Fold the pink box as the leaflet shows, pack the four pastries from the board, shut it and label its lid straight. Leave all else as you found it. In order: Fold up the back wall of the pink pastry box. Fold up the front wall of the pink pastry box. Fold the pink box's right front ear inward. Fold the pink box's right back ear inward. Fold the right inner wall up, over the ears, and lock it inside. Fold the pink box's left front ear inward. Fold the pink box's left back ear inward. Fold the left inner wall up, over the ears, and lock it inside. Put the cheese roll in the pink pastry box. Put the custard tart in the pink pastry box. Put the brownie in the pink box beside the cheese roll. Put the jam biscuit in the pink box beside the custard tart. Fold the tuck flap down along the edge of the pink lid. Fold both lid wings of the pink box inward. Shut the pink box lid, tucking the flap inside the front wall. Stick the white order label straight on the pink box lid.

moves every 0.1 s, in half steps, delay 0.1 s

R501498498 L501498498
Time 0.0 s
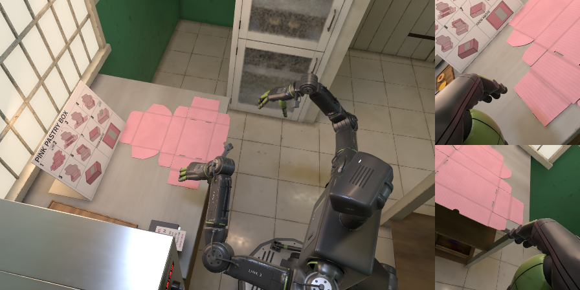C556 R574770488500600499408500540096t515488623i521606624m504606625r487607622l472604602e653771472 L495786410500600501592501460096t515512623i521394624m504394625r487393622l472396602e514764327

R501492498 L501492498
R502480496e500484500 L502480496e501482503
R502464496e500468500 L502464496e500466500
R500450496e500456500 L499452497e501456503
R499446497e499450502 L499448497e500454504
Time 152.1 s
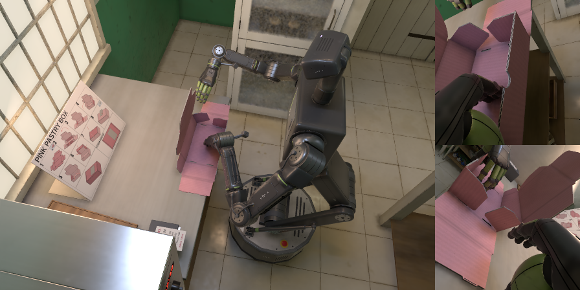C556 R498803540475591466478461411096t515488623i521606624m504607625r487607621l472603603e581778557 L515812459504599488539488409096t515512623i521398625m504394626r487393622l472396603e540787374

R442484504463502502500
R441488497465502502500
R446490475468502502500
R457494440471500503500
R482498426480500503500 Lt499500500
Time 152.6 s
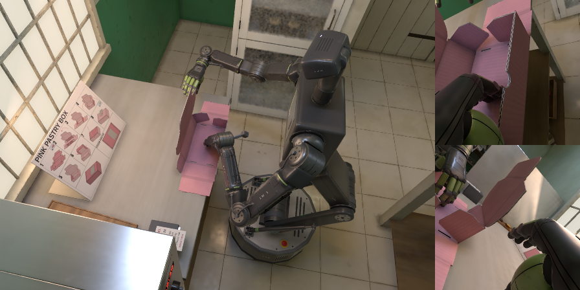C556 R483800533473574439479434428096t515488623i521606624m504607625r487607621l472604603e563773549 L515812459504599488539488409096t515512623i521398625m504394625r487393622l472396603e540787374

R525500438489502504500
R559500458
R574498473
R566498502498502499500
R541498552499510502500
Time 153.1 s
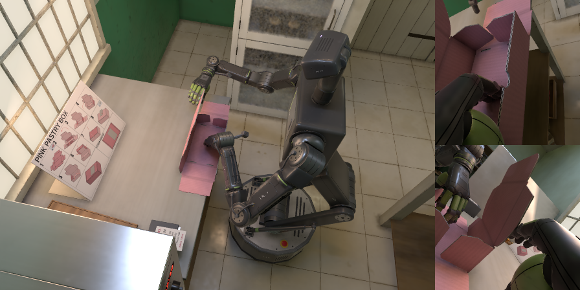C556 R496799523471571436479430432096t515488623i521606624m504607625r487607621l472604603e580787547 L516812459504599488539488409096t515512623i521398625m504393625r487393622l472396603e540787374

R534500575501518503500
R558504558501526503500
R586506530501528503500
R601506504502530501500
R606508491502530501500 Lt501500501
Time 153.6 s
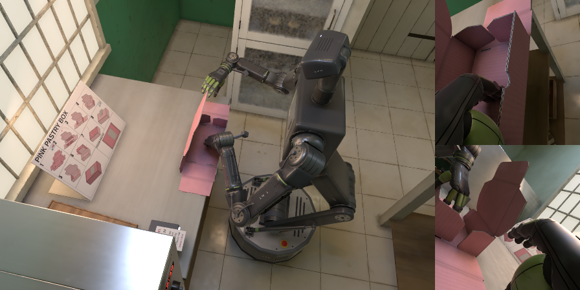C556 R513801536455571446464430438096t515488623i521606624m504607625r487607621l472604603e607792548 L515812459504599488539488409096t515512623i521398625m504394625r487393622l472396603e540787374

R606512486501528503500
R601522486501528503500
R594538483500530500500 Lt500499500
R585554478500530500500
R576568474502528501500
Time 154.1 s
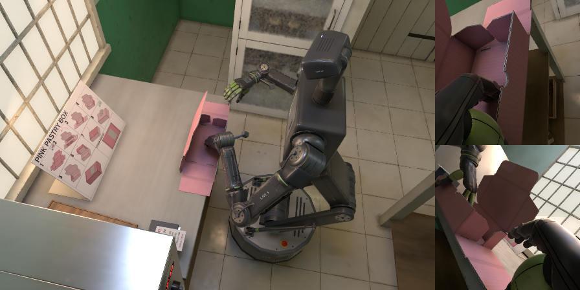C556 R540809533440570462449430451096t515488623i521606624m504607625r487607621l472604603e641795527 L516812459504599488539487409096t516513622i521397625m504393625r487393622l472396603e540787374

R568576472502526501500e573486405 Lt499498501m501499501
R564578472501526503500e572470429
R549564478502522501500e558468456
R523532489e528482480 Lt500501500m501500501
R504508497e506496496
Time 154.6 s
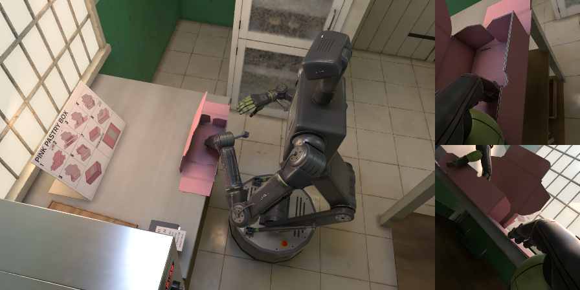C556 R555826527433570477441430461096t515488623i521606624m504607625r487607621l472604603e657790510 L516812459504599488539488409096t515511623i521397625m504392625r487393622l472396603e540787374

Re499500502
R497500501500500500500 Lm501501501
hold
R498498499
hold
hold
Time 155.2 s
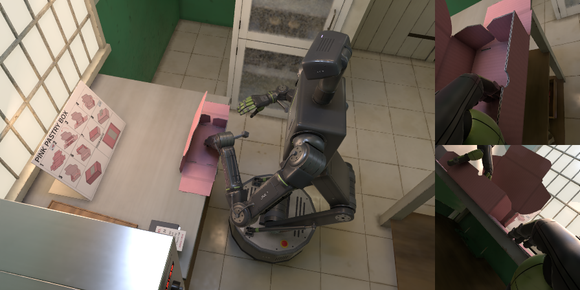C556 R555826527432570476441430461096t515488623i521606624m504607625r487607621l472604603e657790510 L516812459504599488539488409096t515512623i521397625m504393625r487393622l472396603e540787374

hold
Lm501501501
hold
hold
hold
Lm501502501
hold
hold
hold
hold
hold
hold
hold
hold
Lm500502502
hold
Lm500503502
hold
hold
hold
Lm501502501
hold
hold
hold
hold
hold
Lm501503500
hold
hold
hold
Lm501503502
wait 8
Lt501500500
hold
hold
Lm501504502
hold
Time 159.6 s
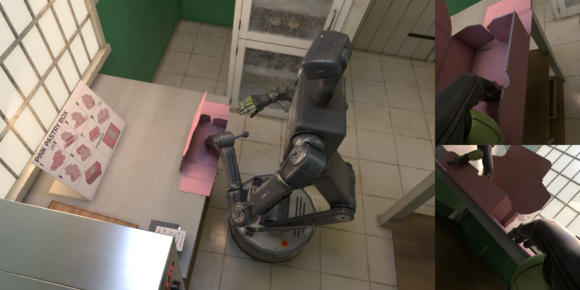C556 R555826527432570476441430461096t515488623i521606624m504607625r487607621l472604603e657790510 L516812459504599488539488409096t515513623i521397625m504394626r487393622l472396603e540787374

Lt499500500
hold
Lm501503502
hold
R497498501t500502501i500498501m500497500r500498500l500499501
R487480504508498497500e509488531
R473458509517494493500t500504501i500495501m500495500r500495500l500497501 Lm501503501
R468448511522492493500t500507502i500495502m500499501r500497500l500498501
R467446512522494493500t500504500i500497500m500496500r500497500l500501500
R468446511517494493500t500506502i500497501r500497500l500498501 Lt499499500
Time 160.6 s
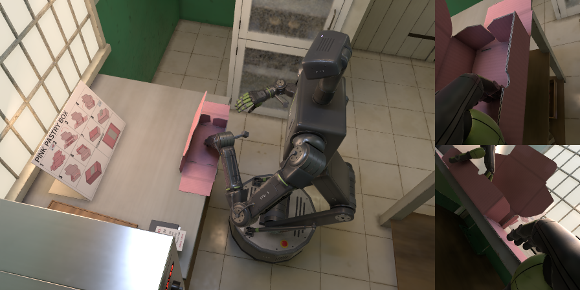C556 R549817530437575483440438450092t515494625i521600626m504603626r487602621l472601604e658786522 L516812459504599488539488409096t515513623i521397625m504394626r487393622l472396603e540787374

R466450510511494492500t500517502i500491502m500494500r500495500l500495502
R462454508503496490500t500501500i500498500m500499500 Lm500503501
R460458504495496488500t500509501i500495501m500497501r500496500l499499501
R459462502482498486500t500492498i500504498m500497500r500496500l499500500 Lt500501500
R458466499473500486500t500496498i500501499m500495500r500495500l500499500
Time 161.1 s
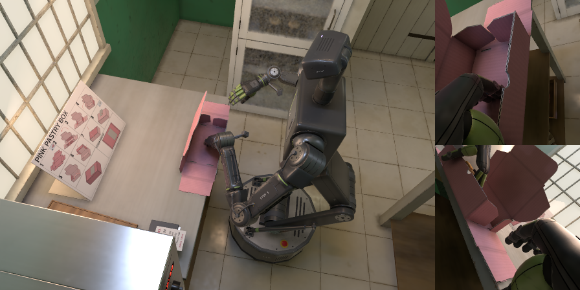C556 R540805532445582482437445445076t515504626i521594627m504597626r487596621l473594607e650784540 L516812459504599488539488409096t514512623i521397625m504394625r487393622l472396603e540787374

R461472498470502485500t500495498l500498501 Lt501500500
R461476498467502485500t500501499i500497500m500495500r500496500l500497501
R461478498467502485500t500504500m500495500r500497500 Lm501502500
R463480497467502485500t500505500i500492500m500495500r500496500l500496501
R464480495467502485500t500505500i500497500m500496500r500497500l500498501 Lm501502501
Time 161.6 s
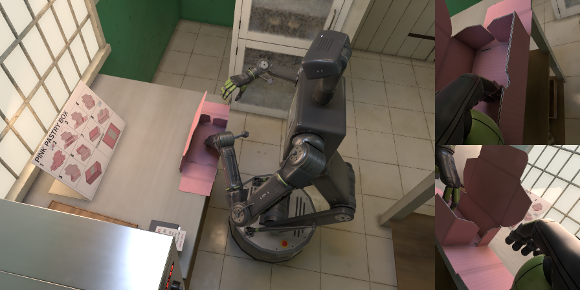C556 R530798531456580458428441463074t515502624i521593626m504590625r487590621l473591608e637785550 L516812459504599488539488409096t516512623i521396625m504394625r487393622l472396603e540787374

R464478495467502485500t500505500i500497500m500495500r500496500l500497501
R463478497467502485500t500505500i500497500
R464480495467504485500t500505500m500496500r500496500l500496500
R464482495467504485500t500504500 Lt499500500m500502502
R464480495467502485500t500504500i500497500m500496500r500496500l500497500
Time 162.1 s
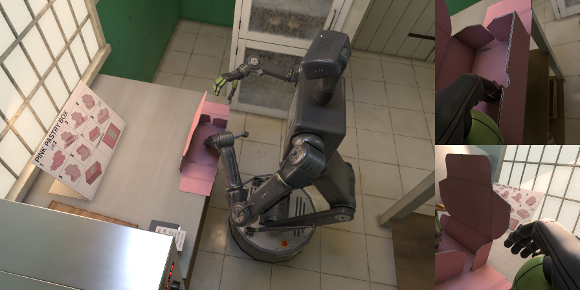C556 R520792529466568435419443484061t515509624i521587626m504583625r487584621l473585610e626786553 L515812459504599488539487409096t516512623i521396625m504394625r487393622l472396603e540787374

R464480495467502485500t500504500r500497500l500498500 Lm500501502
R464482495467504485500t500504500i500497500m500496500r500496500l500496500
R464482495467504485500t500504500i500497500r500497500 Lt500499499
R464482495467502485500t500504500i500496500m500496500r500496500l500496500
R464482495467502485500i500496500r500497500e468504502 Lt501500500
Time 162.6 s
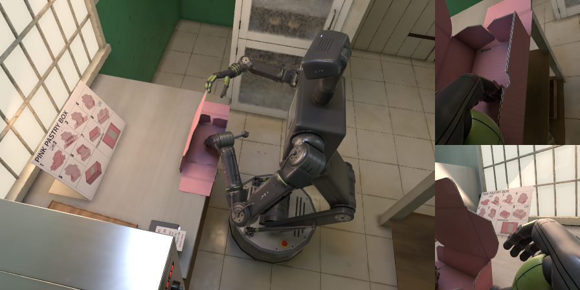C556 R511786528472547416412453502050t515515624i521582626m505578626r487579621l473580609e615788553 L516812459504599488539488409096t515511623i521396625m504394626r487393622l472396603e540787374

R464482495467502485500t500504500i500496500m499495500r500495500l500496500e470504501 Lt500501501
R466482492469504486500t500504500i500494500 Lt500501501m500500501
R466484487469504486500t500504500i500494500m500495500r500495500l500496500
R468490479474502489500t500504500i500493500l500496500 Lm501500500
R472494470481502493500t500508499i500495499m500497499r500495500l500495500
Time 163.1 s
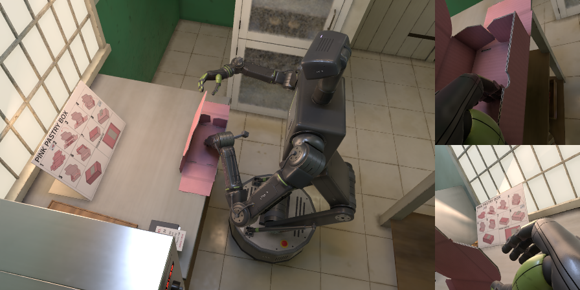C556 R501781525475523406407468517037t515521624i521574626m504572626r487572621l473575609e607790552 L516812459504599488539488409096t515513623i521396625m504394626r487393622l472396603e540787374

R480500461489502495500t501520495i500489497m500494498l500496500 Lt500498500
R485504454496500498500t500504500i500494500m500495500r500495500l500496500
R487506451t500499501i500497501l500496500 Lt499499500m500500501
R488506449500500500500t499496502i500499501m500497501r500495500l500495500 Lt499501500
R488508449t500501501i500497500m500497500
